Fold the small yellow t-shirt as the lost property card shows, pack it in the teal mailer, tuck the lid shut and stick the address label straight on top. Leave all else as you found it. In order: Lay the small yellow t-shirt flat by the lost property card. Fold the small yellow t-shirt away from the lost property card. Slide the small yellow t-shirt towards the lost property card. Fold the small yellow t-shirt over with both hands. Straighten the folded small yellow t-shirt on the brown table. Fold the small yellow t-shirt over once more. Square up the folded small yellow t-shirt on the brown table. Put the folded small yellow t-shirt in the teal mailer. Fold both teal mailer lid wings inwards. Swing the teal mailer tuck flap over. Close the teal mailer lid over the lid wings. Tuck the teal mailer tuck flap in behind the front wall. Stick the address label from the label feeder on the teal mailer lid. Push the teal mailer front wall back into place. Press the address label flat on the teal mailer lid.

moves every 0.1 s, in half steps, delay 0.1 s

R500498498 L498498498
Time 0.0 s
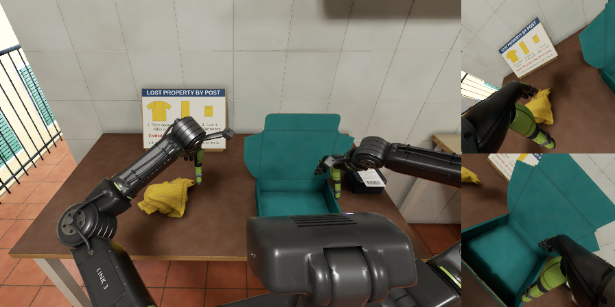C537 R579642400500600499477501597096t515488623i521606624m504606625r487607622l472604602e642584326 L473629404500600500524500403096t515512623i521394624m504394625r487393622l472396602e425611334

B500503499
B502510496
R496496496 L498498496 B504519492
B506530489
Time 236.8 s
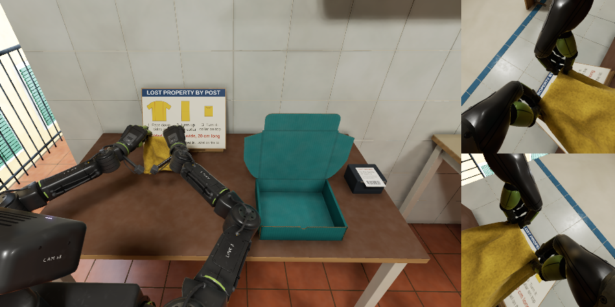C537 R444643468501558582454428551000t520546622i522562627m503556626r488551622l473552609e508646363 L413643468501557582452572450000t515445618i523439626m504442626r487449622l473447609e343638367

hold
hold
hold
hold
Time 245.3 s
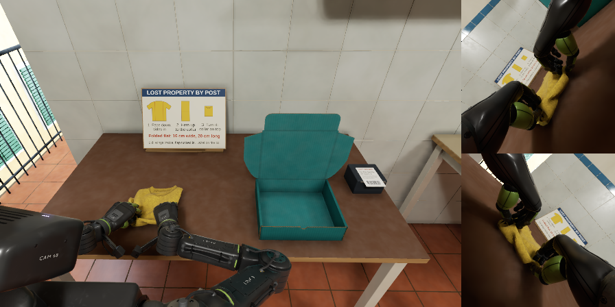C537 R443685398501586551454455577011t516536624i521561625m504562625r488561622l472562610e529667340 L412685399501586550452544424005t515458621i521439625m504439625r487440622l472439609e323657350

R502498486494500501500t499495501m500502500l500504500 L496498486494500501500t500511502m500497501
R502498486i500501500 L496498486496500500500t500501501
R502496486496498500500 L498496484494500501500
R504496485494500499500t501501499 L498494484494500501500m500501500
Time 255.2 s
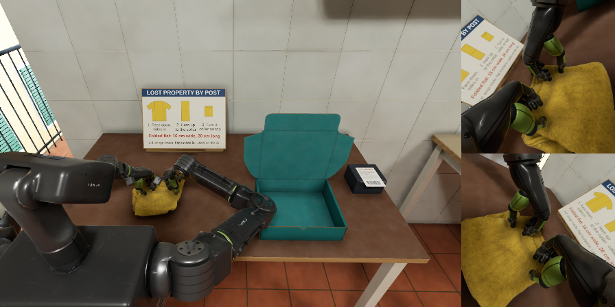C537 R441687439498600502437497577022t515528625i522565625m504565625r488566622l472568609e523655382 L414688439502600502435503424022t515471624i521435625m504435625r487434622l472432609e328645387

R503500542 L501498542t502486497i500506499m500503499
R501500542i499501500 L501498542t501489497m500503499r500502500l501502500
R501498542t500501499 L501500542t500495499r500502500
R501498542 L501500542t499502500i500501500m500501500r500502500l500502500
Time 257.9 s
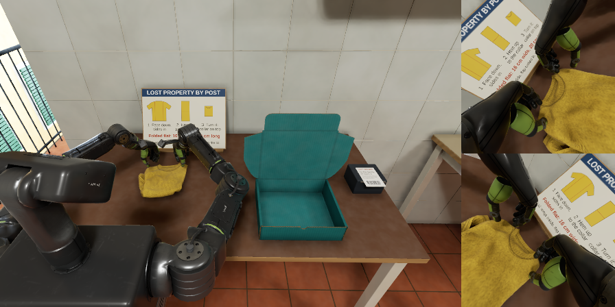C537 R445678475500600495455504589028t515525624i522569626m504568625r488569622l472571609e500644396 L411678474501600495452496412028t515475624i521432625m504432625r488432622l473430609e350638398

R502508522494512499500 L496508519494488501500
R501504508 L499502506498494500500
hold
L500498498
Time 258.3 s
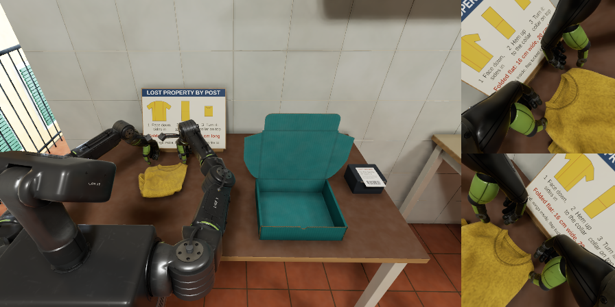C537 R445680482500599489464510593028t515525624i522569626m504568625r488569622l472571609e491640398 L410680479501599489462490408028t515475624i521432625m504432625r488431622l473430609e357636400

hold
hold
R500504498 L500504496
R498510498 L499508494
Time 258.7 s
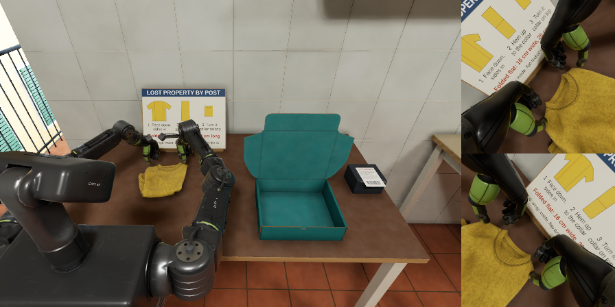C537 R445680482500599489464510593028t515525624i522569626m504568625r488569622l472571609e491640398 L410680480500599490462491408028t515475624i521432625m504432625r488431622l473430609e357636400

R498516498 L497516494
R498520498 L497520494
R500524498 L500524496
R500524498 L502522498
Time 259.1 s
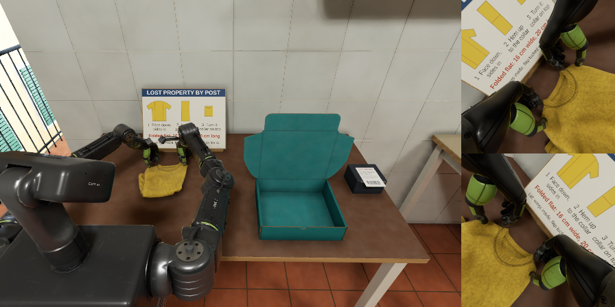C537 R445684482500599489464510593028t515525624i522569626m504568625r488569622l472571609e490642398 L409684479500599490462491408028t515475624i521432625m504432625r488431622l473430609e356638399

R500516498 L502518498
R500508498 L500510496
L500502496
R502500496
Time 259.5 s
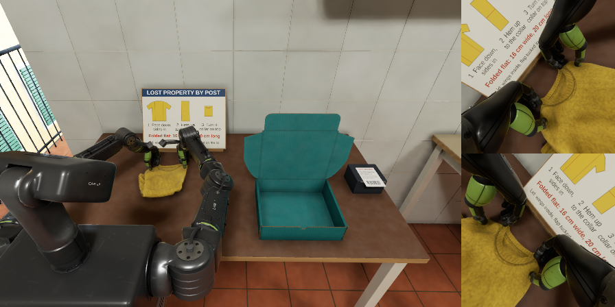C537 R445688482500599489464510593028t515525624i522569626m504568625r488569622l472571609e489644398 L409688479500599490462491408028t515475624i521432625m504432625r488431622l473430609e356641399

hold
hold
R500498498
L500498498
hold
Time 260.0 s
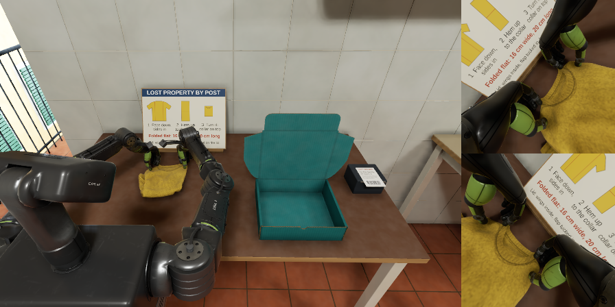C537 R445688482500599489464510593028t515525624i522569626m504568625r488569622l472571609e490644398 L409688479500599490462491408028t515475624i521432625m504432625r488431622l473430609e356641399

L500500498
R500500496 L500502498
L500502496
R502502498 L500502496
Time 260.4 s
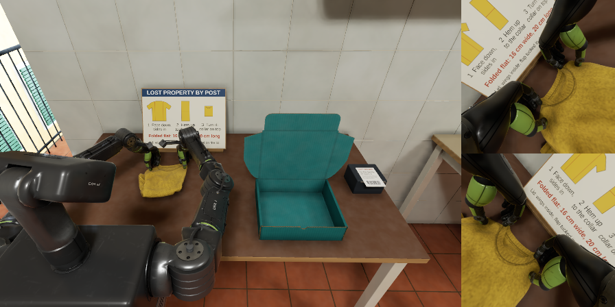C537 R445688482500599489464510593028t515525624i522569626m504568625r488569622l472571609e490644398 L409689479500599490462491408028t515475624i521432625m504432625r488431622l473430609e356641399

L500502498
R500502496t500505499i499496499m500499500r500494500l500494500 L500502498t500494499i500501500m500501500r500505500l500505500
Rt501517496i499490498m500496499 L500502496t501481495i500508498m500505498
R502500496t503527491i499485496m500493498 L499504494t503470489i500514496m500508497
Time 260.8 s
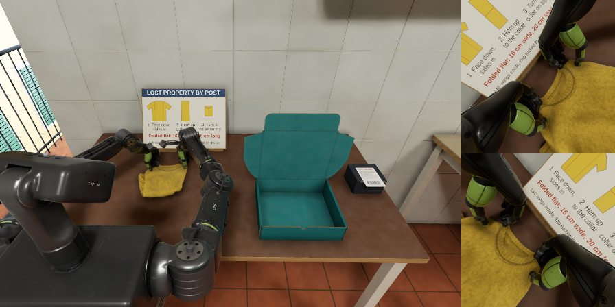C537 R445689482500599490464510593025t515527624i521567625m504567625r488566622l472568610e490644398 L409689479500600490462491408025t515472624i521432625m504432625r488434622l473432609e356641399

Rt503526491i500487496m500492498r500497500l501497500 L500504496t503472488i500515495m500509497r500502500l500502500
Rt501512496i500493498r500497500l500497500 Lt501488495i500508498m500505499r500502500l500502500
R500500496t500501500i500497499m500498500r500496500l500496500 L500500496t500502502i500502500m500501501r500503500l500503500
Rt499497502i500497500m500500501r500496500l500496500 L500502496t498523508i500490503m500492503r500496500l500496500
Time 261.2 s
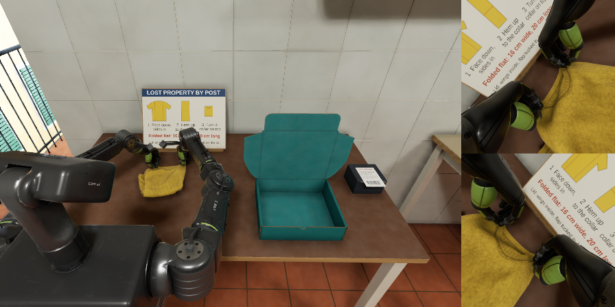C537 R445689482500599489464510593000t517545619i521559624m504559623r488561622l472563610e490645398 L409690478500599490462491408000t516450617i521442622m504441622r488437622l473436609e356642399

R500498498t499495502i500498500m500501501r500496500 L500498498i500489503
Rl500498500 Lt499518505i500487504
Rt500499501i500499500m500499500r500498500l500498500 Li500490503m500496502
Li499492502m500499500
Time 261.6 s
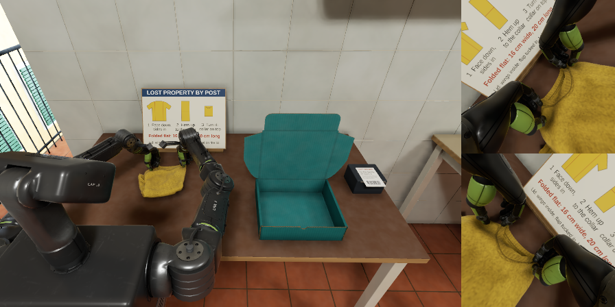C537 R445689482500599489464510593003t516541621i521557624m504560624r488557622l472559610e490645398 L409689478501600490462491408022t515471624i521435625m504434625r488433622l473431609e356642399

hold
Rr500499500l500499500 Li500494501
Rt500497501i500500501m500500501
Rt500499500i500499500 L500504496t500495500i501503501m500504500r500505500l500505500
R500490496500498500500t501513495i499492498m500496499r500499500l500499500 L500496496500502502500i501506500
R499480492502496500500t503528486i499484493m501491496 L501486494500504502500i500507499m500504500r500505500l500505500
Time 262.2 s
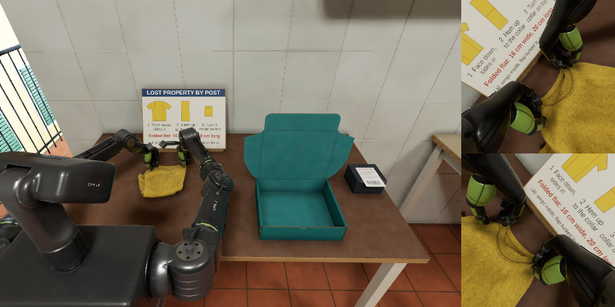C537 R445689482500599490464510593003t516540622i521557624m504559625r488556622l472558610e490645398 L409689478501600490462491408024t515472624i521433626m504434625r488434622l472432609e356642399

R501466488504496502500t505533480i499481491m501489495r500499500 L501472490502506500500t500496500i500509499m500504500r500505500l500506500
R500458484504494502500t505530481i499478489r500498500l500498500 L501458488504506500500t500496500m500504500r500505500l500506500
R500454482506494501500t505524484i499479490m500493497 L500452484506506501500t500496500i500505500m500504500r500505500l500506500
R500454480510494499500t500488507i501500502m500502503r500496500l500496500 L502450482508506501500t500496500i500506500m500504500r500505500l500506500
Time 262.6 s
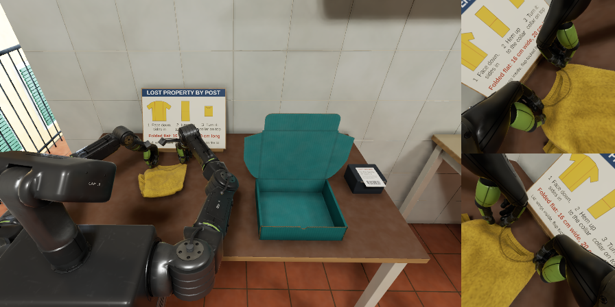C537 R445683480500600492461508592000t515551618i520556624m504553622r488554622l472556610e493644397 L409685477500600492458493409010t515466624i521442626m504440625r488441622l472440610e353640398

R502468484t500491507i501499502m500500503r500494500l501494500 L503468488t500496500i500506500m500504500r500505500l500506500
Ri500497501m500499503r500498500l501498500 Lt500496500m500504500r500505500
Rt500497502i500494499m500496500 L500498498t500496500m500504500
Rt502516493i499487495m500495497 Lt500495500m500504500r500502500
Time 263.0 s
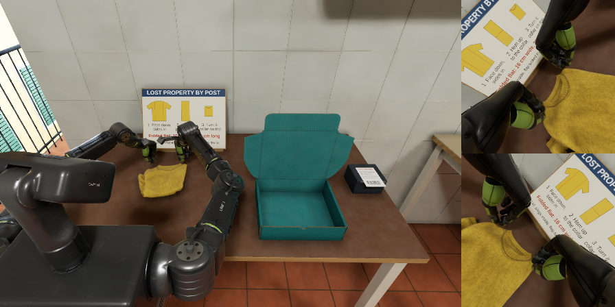C537 R445677478500600496458504591000t515543624i521555626m504554626r487549622l472551610e498643397 L410678475499600496456496410000t515461624i521448626m504444625r488447622l472447610e351638398

Rt505533483i498480491m501491495 Lt500498499i500502499m499500500
Rt506537479i498478490m501491495 Lt501492497i499506498m500501499
R500498500498502500500t504524487i498486493m500495497r500502500l500502500 L500498500498498500500t500496498i499503499m500499500r500498500l500498500
R501502506496504500500t501500498i499498498m499503500r500506500l500505500 L498500504496496500500t500503500i500495500m500496500r500494500l500494500
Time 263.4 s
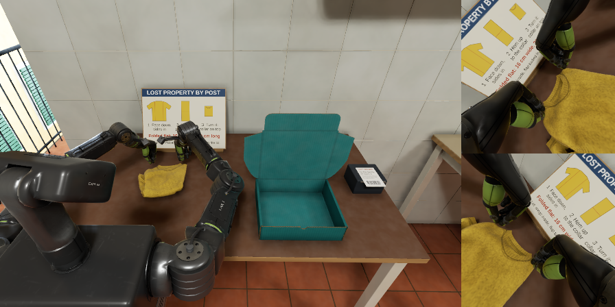C537 R445677478500600496458504591000t514549622i522552626m505552625r488551622l473553610e498643397 L410678475499600495456495410000t515458624i521449626m504447625r488449622l472447610e350638398

R499504508496504500500t500481501i501512500m499511500r500511500l500509500 L501500508496496500500t500511501i500489501m500490501r500489500l500490500
R499506510494506501500t500485501i501508500m500508501r500507500l500505499 L501502508496494498500t500507501m500494501r500493500l499492500
R499506508494506499500t500479502i500515501m500514501r500513500l500509500 L499502508496494498500t500513500i500487499m500489500r500488500l500488500
R499508506494506499500t500487501l500508500 L499506506496496500500i500492499m500492500
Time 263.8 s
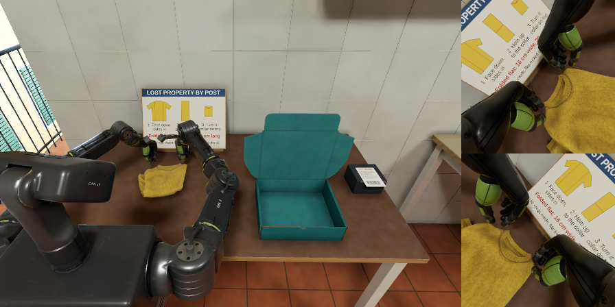C537 R445679480500600491462508592011t514535623i522561626m504560625r488560622l473560609e494642398 L410679477500600492460492409012t515466625i521439627m504439626r488439622l472438610e353637399

R499510506t501492501l500509500 L498508504496498500500l501493500
R501512506l500506500 L498510502498498500500
R500512504 L500512502
R502514502t501501500i499499499 L500514500
